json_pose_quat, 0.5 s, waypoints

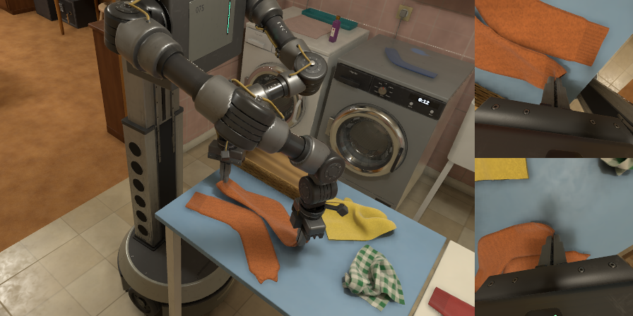R 587 -162 58, -2 3 -100, 75 -66 -4, 2. L 267 -83 58, 6 -12 -99, -96 -27 -3, 2. Base. Camera 769 -894 903, -39 68 -62, 83 55 9
{"right": {"position": [0.587, -0.162, 0.058], "rotation": [0.017, -0.911, -0.411, 0.006], "gripper": 0.002}, "left": {"position": [0.267, -0.083, 0.058], "rotation": [0.030, 0.794, -0.604, 0.064], "gripper": 0.002}, "base": [0.000, 0.000, 0.000]}

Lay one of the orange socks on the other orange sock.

{"right": {"position": [0.575, -0.200, 0.076], "rotation": [0.018, -0.918, -0.397, 0.006]}, "left": {"position": [0.257, -0.109, 0.075], "rotation": [0.073, 0.781, -0.610, 0.116], "gripper": 0.000}}
